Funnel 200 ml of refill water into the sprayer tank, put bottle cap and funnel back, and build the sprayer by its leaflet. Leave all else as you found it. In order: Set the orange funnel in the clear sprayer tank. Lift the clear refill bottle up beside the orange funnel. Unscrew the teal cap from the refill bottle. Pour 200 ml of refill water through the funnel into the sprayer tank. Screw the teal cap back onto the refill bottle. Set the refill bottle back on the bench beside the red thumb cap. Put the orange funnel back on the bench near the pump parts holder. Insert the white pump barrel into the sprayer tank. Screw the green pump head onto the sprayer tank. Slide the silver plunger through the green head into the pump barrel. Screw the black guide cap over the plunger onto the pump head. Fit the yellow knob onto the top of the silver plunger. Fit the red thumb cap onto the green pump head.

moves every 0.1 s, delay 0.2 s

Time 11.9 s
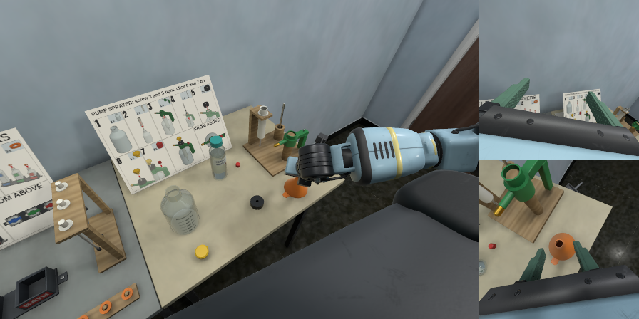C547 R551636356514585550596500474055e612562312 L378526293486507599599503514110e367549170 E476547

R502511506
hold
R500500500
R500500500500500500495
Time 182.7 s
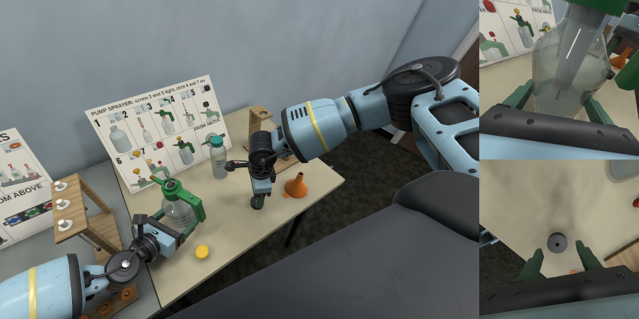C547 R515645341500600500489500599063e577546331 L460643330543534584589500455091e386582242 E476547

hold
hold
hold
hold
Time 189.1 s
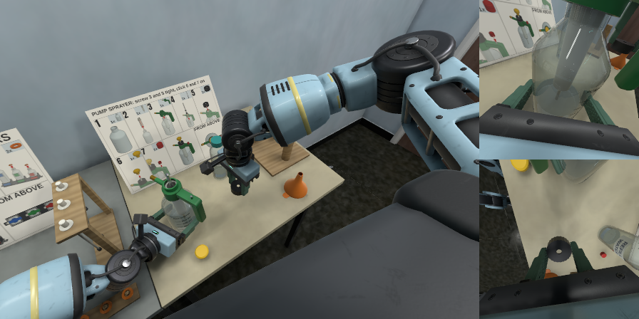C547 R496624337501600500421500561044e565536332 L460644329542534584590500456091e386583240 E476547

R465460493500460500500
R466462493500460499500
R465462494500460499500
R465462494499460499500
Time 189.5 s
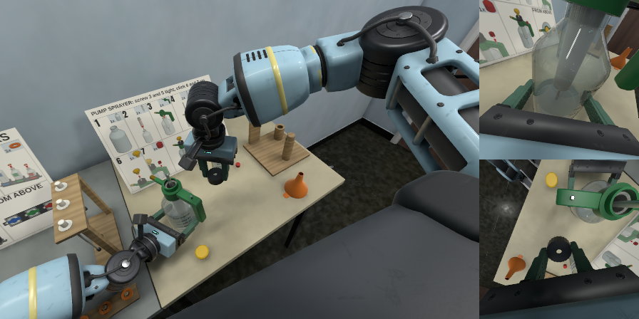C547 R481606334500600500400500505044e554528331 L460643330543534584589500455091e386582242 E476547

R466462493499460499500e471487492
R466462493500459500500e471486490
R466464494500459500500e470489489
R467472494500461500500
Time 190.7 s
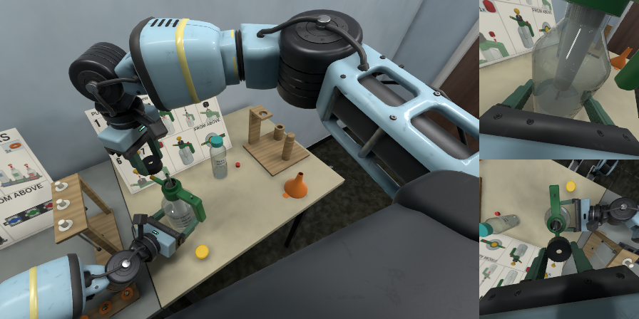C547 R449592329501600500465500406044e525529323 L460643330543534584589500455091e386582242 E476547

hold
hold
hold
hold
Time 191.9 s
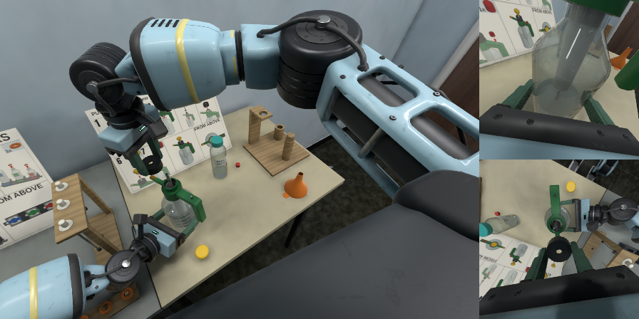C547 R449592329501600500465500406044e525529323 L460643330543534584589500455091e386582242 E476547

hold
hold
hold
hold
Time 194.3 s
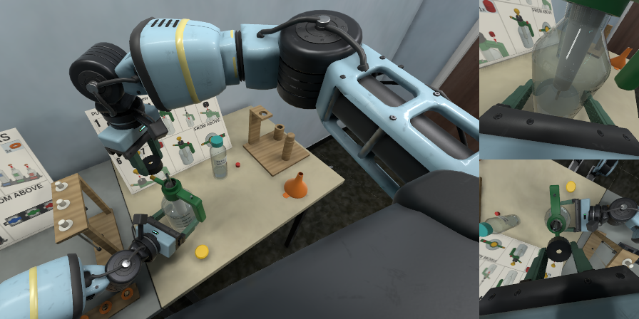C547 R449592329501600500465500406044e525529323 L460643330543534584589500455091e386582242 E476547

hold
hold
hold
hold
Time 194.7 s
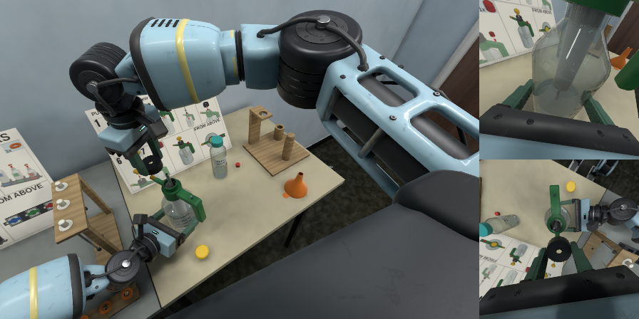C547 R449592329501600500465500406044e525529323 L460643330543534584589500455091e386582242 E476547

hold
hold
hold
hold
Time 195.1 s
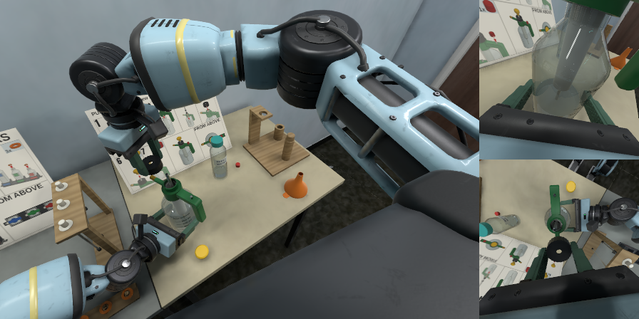C547 R449592329501600500465500406044e525529323 L460643330543534584589500455091e386582242 E476547

hold
hold
hold
hold
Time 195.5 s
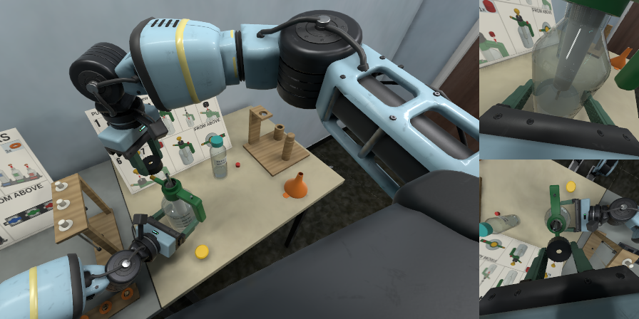C547 R449592329501600500465500406044e525529323 L460643330543534584589500455091e386582242 E476547

hold
hold
hold
hold
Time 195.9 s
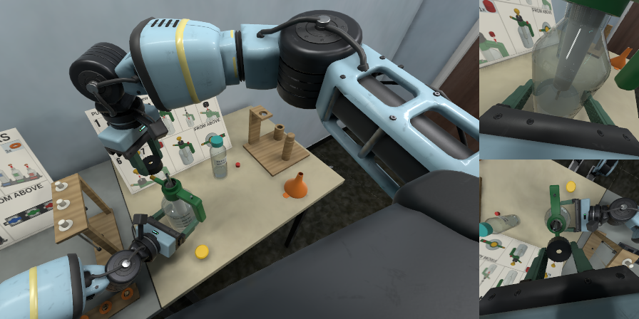C547 R449592329501600500465500406044e525529323 L460643330543534584589500455091e386582242 E476547

hold
hold
hold
hold
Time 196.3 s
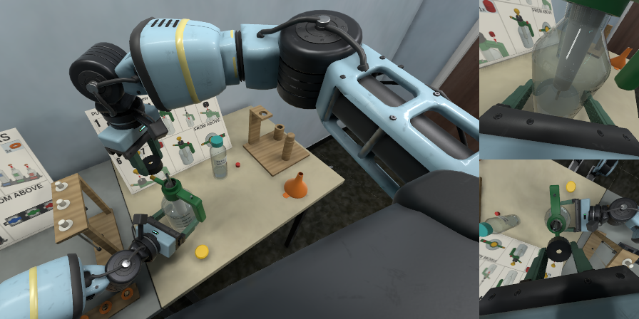C547 R449592329501600500465500406044e525529323 L460643330543534584589500455091e386582242 E476547

hold
hold
hold
hold
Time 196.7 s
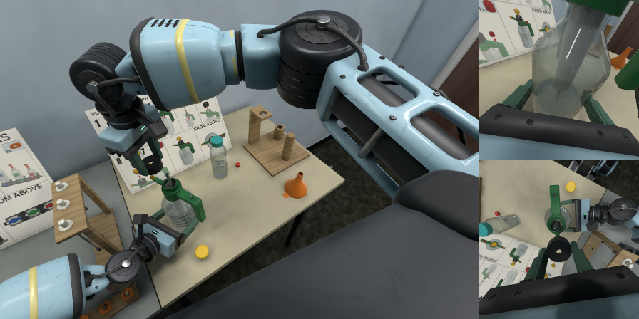C547 R449592329501600500465500406044e525529323 L460643330543534584589500455091e386582242 E476547

hold
hold
hold
hold
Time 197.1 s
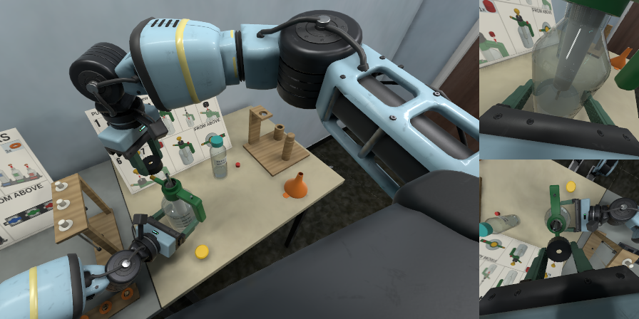C547 R449592329501600500465500406044e525529323 L460643330543534584589500455091e386582242 E476547

hold
hold
hold
hold
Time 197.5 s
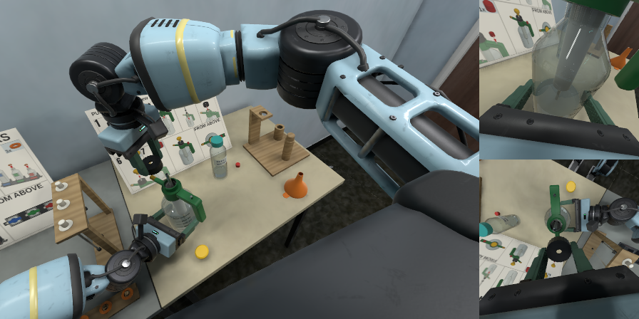C547 R449592329501600500465500406044e525529323 L460643330543534584589500455091e386582242 E476547

hold
hold
hold
hold
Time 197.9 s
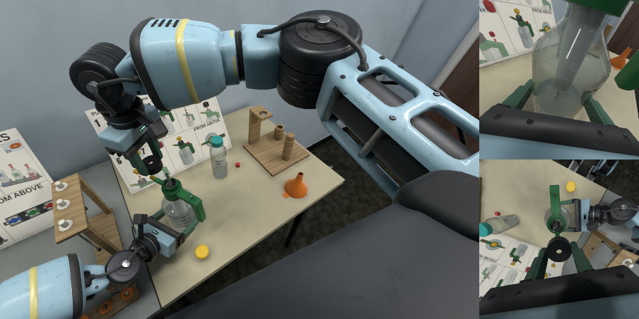C547 R449592329501600500465500406044e525529323 L460643330543534584589500455091e386582242 E476547

hold
hold
hold
hold
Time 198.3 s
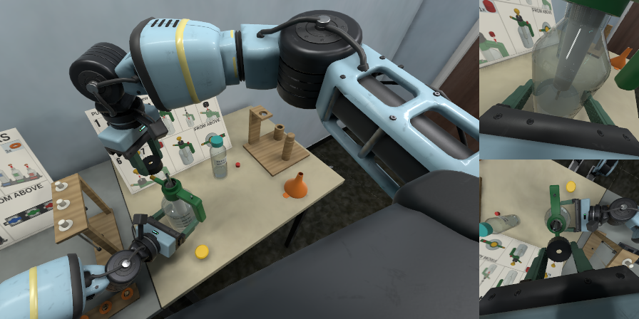C547 R449592329501600500465500406044e525529323 L460643330543534584589500455091e386582242 E476547

hold
hold
hold
R509502497500497501500
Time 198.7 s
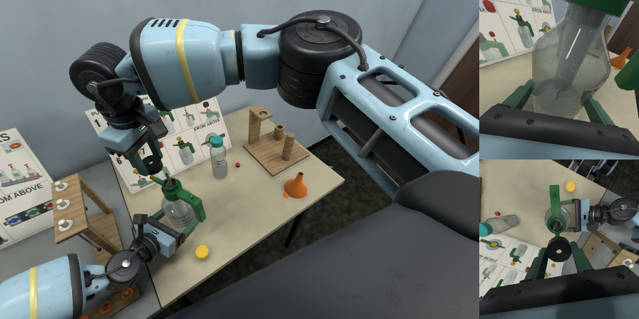C547 R449592329501600500465500406044e525529323 L460643330543534584589500455091e386582242 E476547

R517504495499494501500
R518507495499494501500
R514512496499495500500
R507516498499497500500
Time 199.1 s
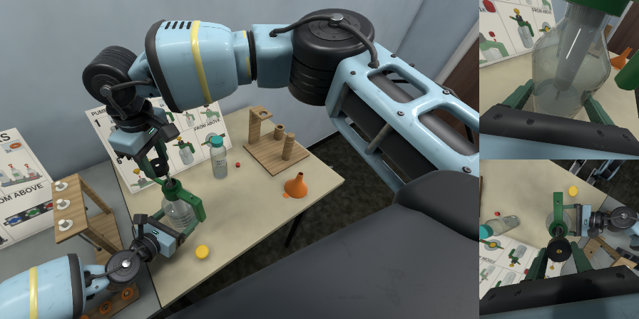C547 R456594327499600499472499404044e532529326 L460643330543534584589500455091e386582242 E476547

R502519499
R500521499
R499520499e497507500
R499516499
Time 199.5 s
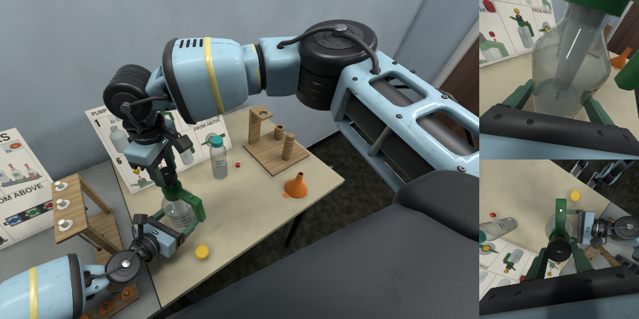C547 R457603327499600498474498403044e533534327 L460643330543534584589500455091e386582242 E476547

R500510500500502500500
R500505500500511500500
R500504500501523500500
R499504501501537500500
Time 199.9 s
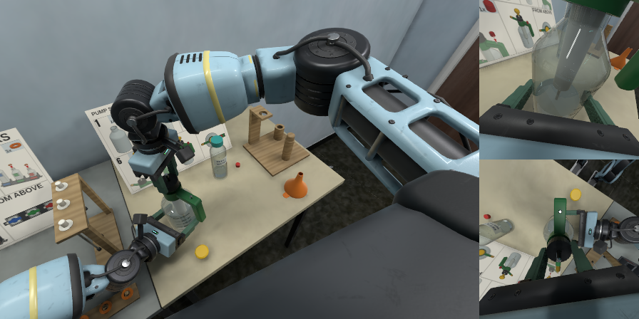C547 R457606325499600498468498405044e532535327 L460643329542534584590500456091e386582240 E476547

R499505501500548500500
R500505501501553501500e499495499
R500505501501554501500e499494499
R499504501500553501500e498496499
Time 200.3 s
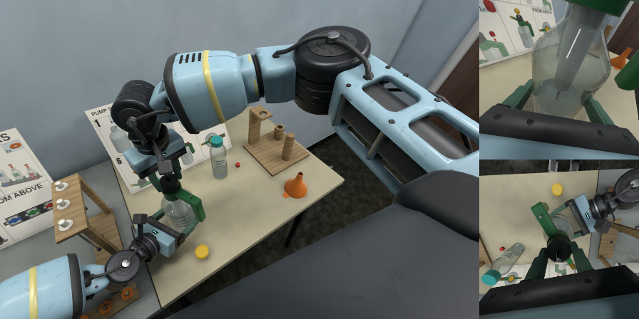C547 R457606326499600499416498445044e532534327 L460643329542534584590500456091e386582240 E476547

R499504501500553501500e498496499
R499504501500554501500e498497499
R499504501501554501500e498496498
R499504501501553501500e498495498
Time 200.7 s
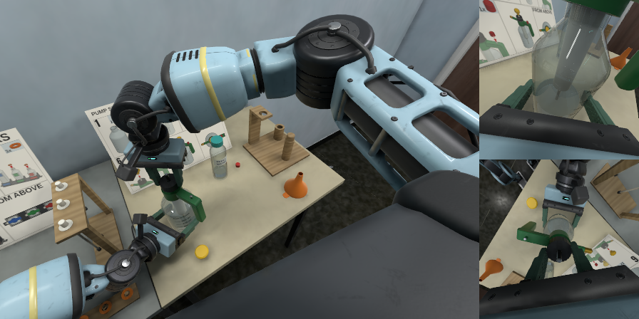C547 R457606326499600500403499523044e531531326 L460643329542534584590500456091e386582240 E476547

R499504501501553502500e498494498
R499504501501554502500e498494498
R499504501501554502500
R499504501502554502500
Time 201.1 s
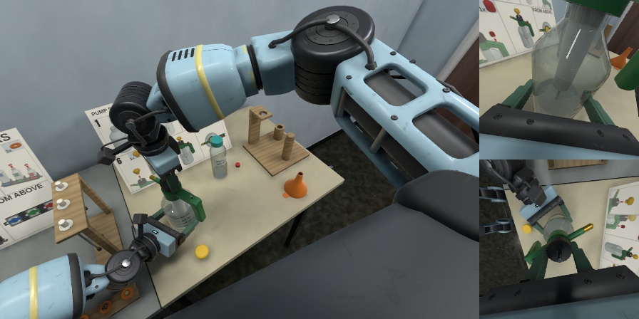C547 R457606326500600500449500586044e530529325 L460643329542534584590500456091e386582240 E476547

R499504501502554502500
R499504501502554502500
R499504501502553501500e495491496
R499504501502553501500e494490495
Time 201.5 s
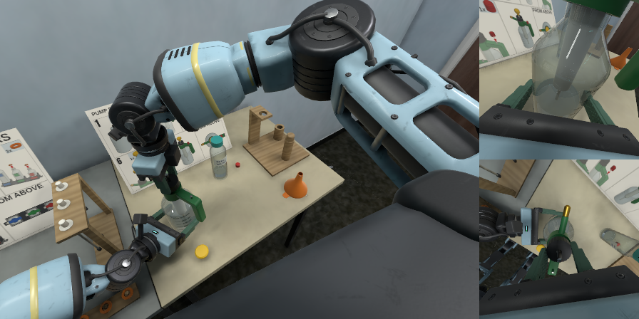C547 R457606325501600500538500593044e529527324 L460643329542534584590500456091e386582240 E476547

R499504501502554501500e496492496
R499504501501554501500e494491495
R499504501501553500500e494493495
R499504501501553500500e495493495
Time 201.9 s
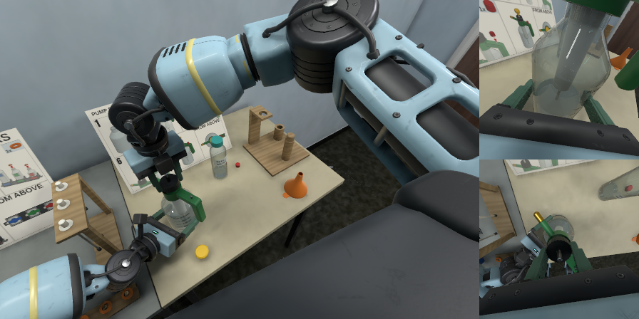C546 R457606325501600499589500546044e527522322 L460643329542534584590500456091e386582240 E476547

R499504501501554501500e495492495
R499504501501554501500e494491494
R499504501501554501500e495491494
R499504501501553501500e494492494
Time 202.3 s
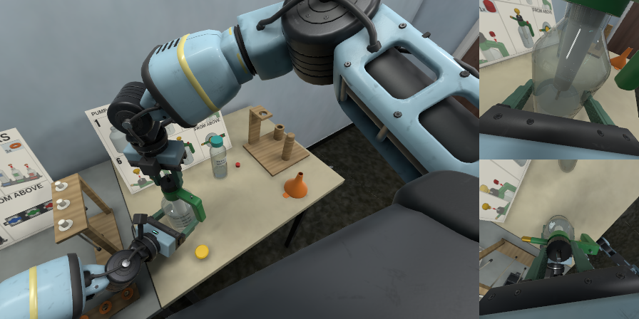C547 R457606325501600499594498467044e525518320 L460643329542534584590500456091e386582240 E476547

R499504501501552501500e494489492
R499504501501545502500
R499504501501534501500
R499504501501519501500
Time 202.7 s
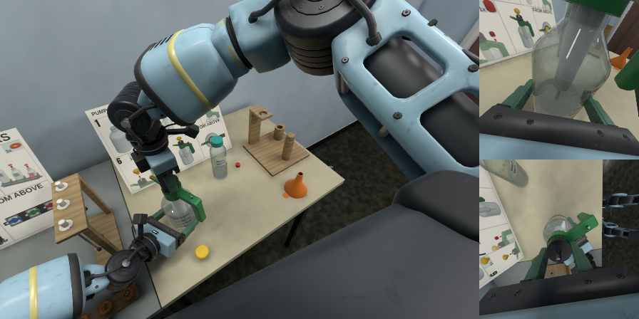C547 R457607325501600498546498411044e523514317 L460643329542534584590500456091e386582240 E476547

R499504501501507501500
hold
hold
hold
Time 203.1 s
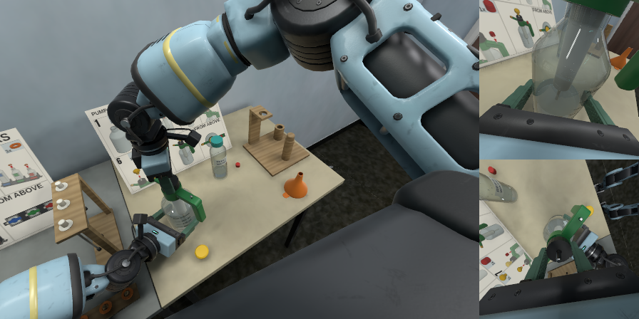C547 R457607325501600498531497405044e522513316 L460643329542534584590500456091e386582240 E476547

hold
hold
R500500500500500500500
hold
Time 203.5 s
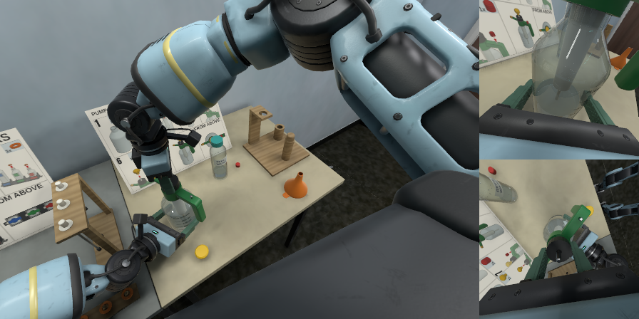C547 R457607325501600498531497405044e522513316 L460643329542534584590500456091e386582240 E476547

hold
hold
hold
R500500500500500500512
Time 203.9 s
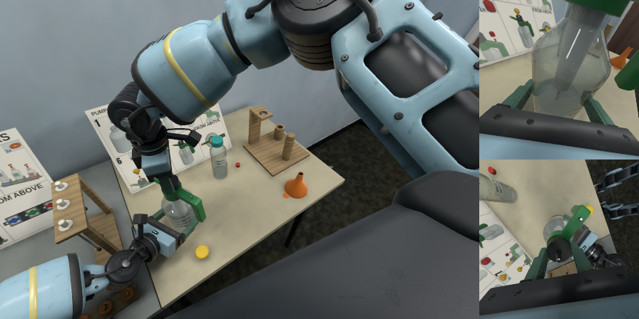C547 R457606326501600497530497405044e523513317 L460643330543534584589500455091e386582242 E476547

hold
hold
hold
R500501501501494501500
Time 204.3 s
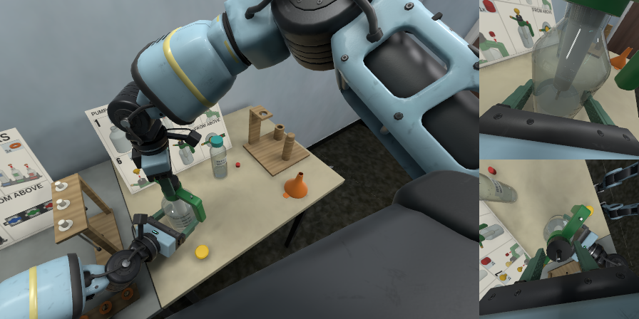C547 R457606326501600497530497405056e523513317 L460643330543534584589500455091e386582242 E476547

R499501501502481501500
R500500500501468500500
R500500500500457499500
R500500501501450499500
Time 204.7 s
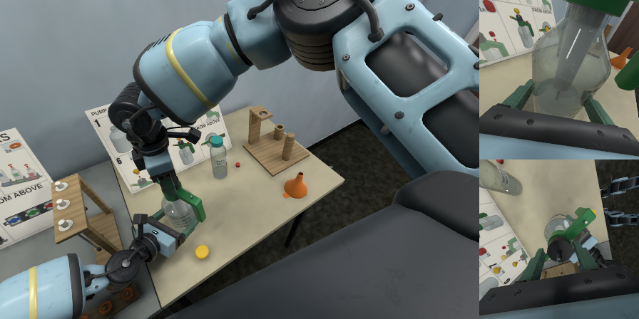C547 R457606326500600499555499416056e524514318 L460643330543534584589500455091e386582242 E476547

R500499501501448500500
R501499500500448500500
R500500499500448499500
R500501499500447499500
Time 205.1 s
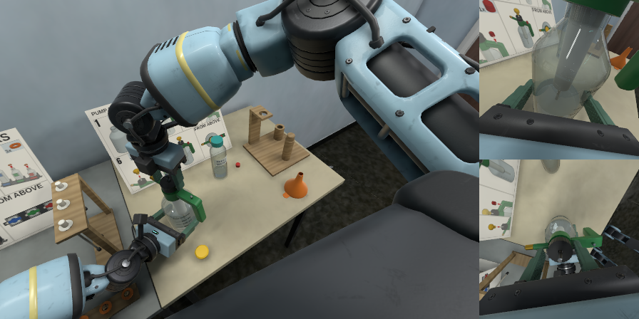C547 R457606327500600500598500479056e527518321 L460643330543534584589500455091e386582242 E476547

R500501500500447499500
R500501500500448499500e503507503
R500500500500448499500
R500500500500448500500
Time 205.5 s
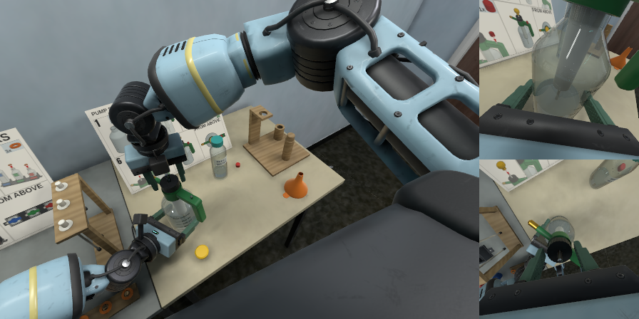C547 R457606327500600500583500556056e529523323 L460643330543534584589500455091e386582242 E476547

R500501500500448499500
R500500500500447499500
R500500500500447499500
R500501500500448499500e502505502
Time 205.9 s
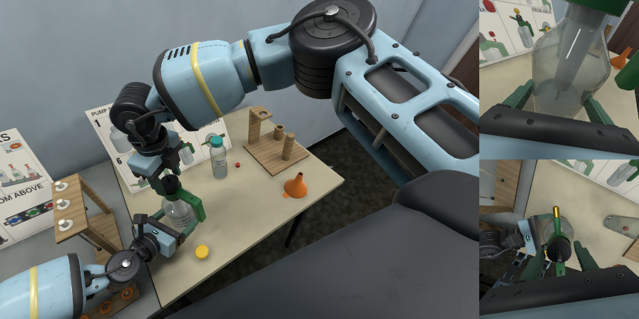C547 R456606326500600500516500599056e530527324 L460643329542534584590500455091e386582240 E476547

R500500500500448499500
R500500499500448499500
R500500500500447500500
R500500500500447499500
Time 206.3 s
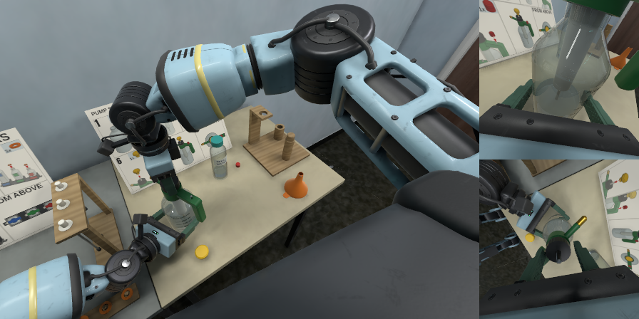C547 R457606327500600500441500581056e531529326 L460643330543534584589500455091e386581242 E476547

R500500500500448499500e501504501
R500500500500448499500
R500501500500448499500
R500501500500448499500
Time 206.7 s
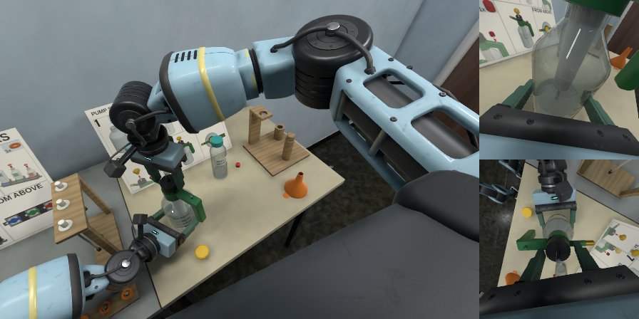C547 R457606327500600500401500513056e532532326 L460643330543534584589500455091e386582242 E476547

R500500500500447499500e500502500
R500500499500447499500
R500500499500448499500
R500501500500452499500
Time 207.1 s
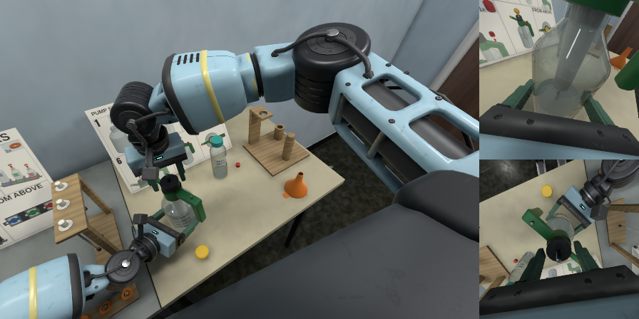C547 R457606327500600500422500437056e532533327 L460643330543534584589500455091e386582242 E476547

R500501501500460500500
R500502500500472500500
R500501499500487500500
hold
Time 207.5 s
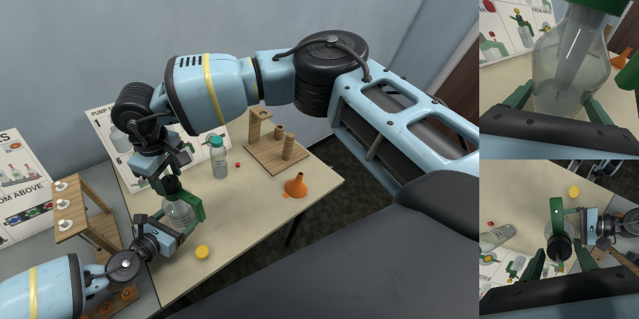C547 R457606327499600500471500404056e533536327 L460643330543534584589500455091e386582242 E476547

hold
hold
R500500500500500500460
R500500500500500500460
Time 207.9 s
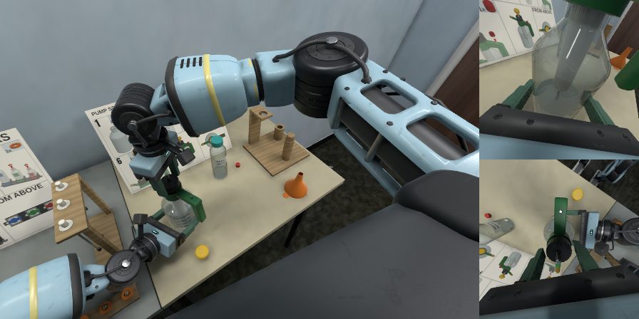C547 R457606327499600500474500403056e533536327 L460643330543534584589500455091e386582242 E476547

R500500500500500500460
R500500500500500500490
R500500500500500500490
R500500500500507500490
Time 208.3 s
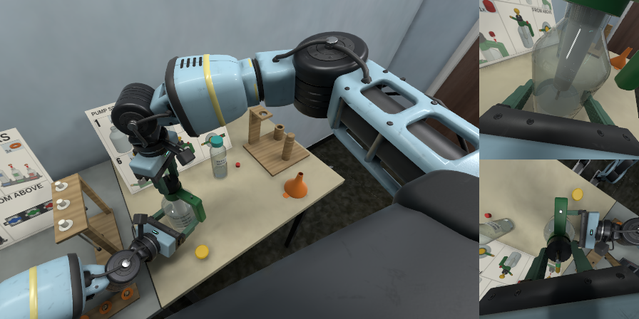C547 R457606327499600500474500403044e532536327 L460643330543534584589500455091e386582242 E476547

R500501500500518500500
R500501500500532500500e498496499
R500501500500544500500
R500502500500550501500
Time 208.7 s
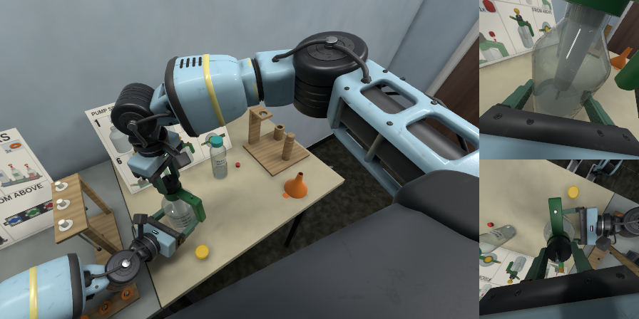C547 R457606327500600500449500414043e532535327 L460643330543534584589500455091e386582242 E476547

R500502500500553501500
R499502500500553501500e499495499
R499502500500553502500
R499502500500553502500
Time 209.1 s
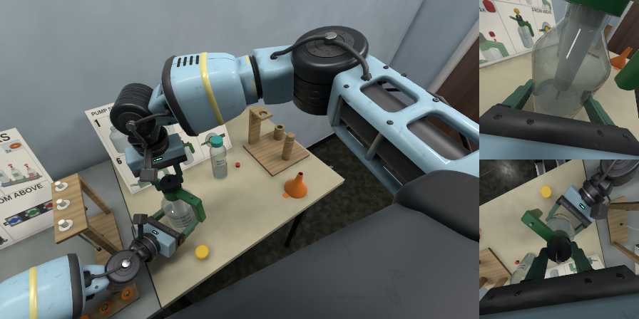C547 R457606327501600500403501476043e531533327 L460643330543534584589500455091e385582242 E476547

R499502500501553502500
R499502500501553502500e501494499
R499502501501553502500
R498502501501553502500
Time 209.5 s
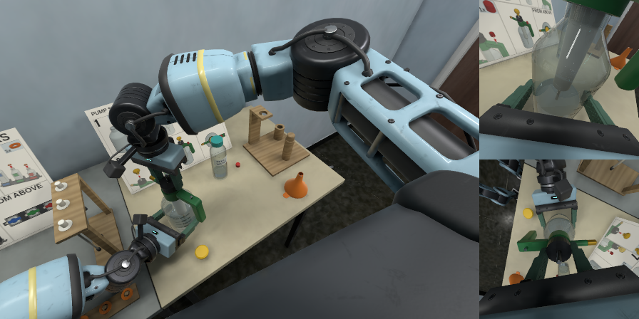C547 R457606326501600499416501554043e531531326 L460643330543534584589500455091e385582242 E476547

R498502501502553502500e499492498
R498502501502553502500
R498502501502552502500
R498502502503553502500
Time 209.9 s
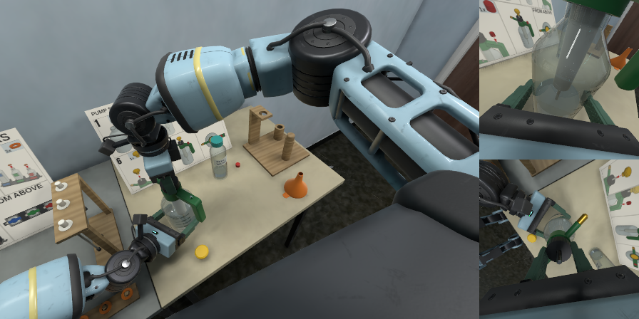C547 R457607326501600498481502598043e530529325 L460643330543534584589500455091e385582242 E476547

R499502502503553502500e498490497
R499502502503553502500
R499502502503553501500
R499502502502553500500
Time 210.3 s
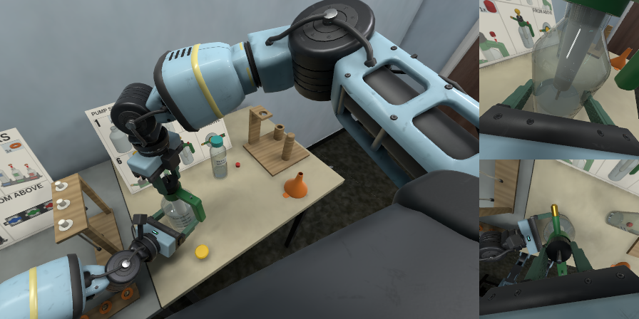C547 R457607325500600498558502582044e529526324 L460643329542534584590500456091e386582240 E476547

R499502503502553500500e495490495
R500502502502553500500
R500502502502553500500
R500502502501553500500
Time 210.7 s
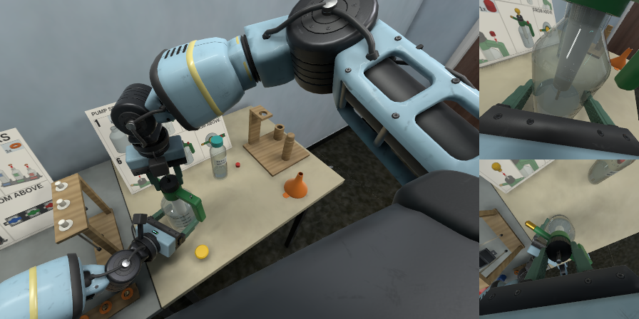C547 R457607325499600499599501515043e528523322 L460643329542534584590499456091e386582240 E476547

R500502502501553500500e493489493
R500502502501552500500
R500502502501552500500
R500502502501547501500
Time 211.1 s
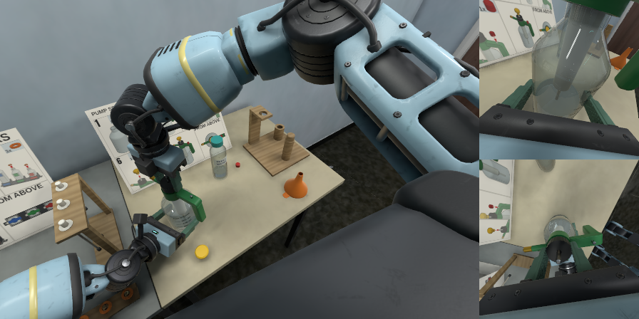C547 R457608325500600499579500439043e525518320 L460643329542535584590500456091e386582240 E476547

R500502502501539501513
R500502502501525500500
R500501502501510500500
R499499500500502501500
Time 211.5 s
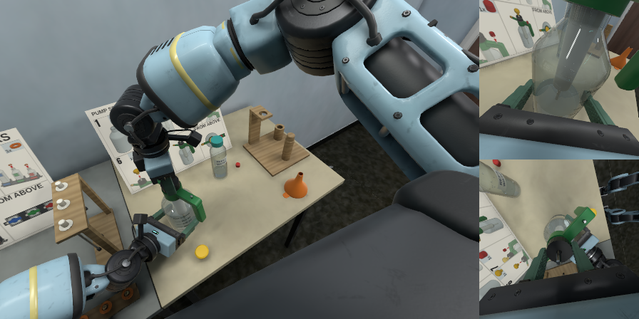C547 R457608326500600500533500405056e523515318 L460643329542534584590500455091e386582240 E476547

hold
R500500500500492500500
R500498500500481500500
R500498500500469499500
